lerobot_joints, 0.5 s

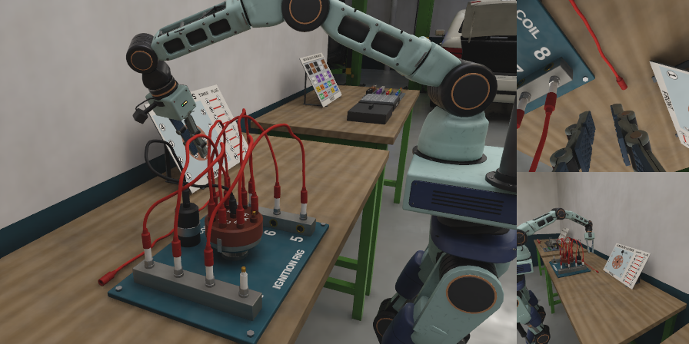R joints -20 59 0 51 -23 87 -51, 620 101 1010, -13 -46 -88, 97 -25 -1, 24. Torso joints 416. Base. Camera 51 947 1328, 39 -85 -36, -91 -42 0
{"j1.pos": -20.3, "j2.pos": 59.3, "j3.pos": -0.2, "j4.pos": 51.2, "j5.pos": -22.9, "j6.pos": 87.4, "j7.pos": -50.6, "grip.pos": 17, "t1.pos": 416.4, "forward.pos": 0.0, "left.pos": 0.0, "turn_left.pos": 0.0}

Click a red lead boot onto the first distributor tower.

{"j1.pos": -25.9, "j2.pos": 71.5, "j3.pos": -6.0, "j4.pos": 55.8, "j5.pos": -35.8, "j6.pos": 75.7, "j7.pos": -51.3, "grip.pos": 17, "t1.pos": 416.5, "forward.pos": -0.1, "left.pos": -0.2, "turn_left.pos": 0.0}
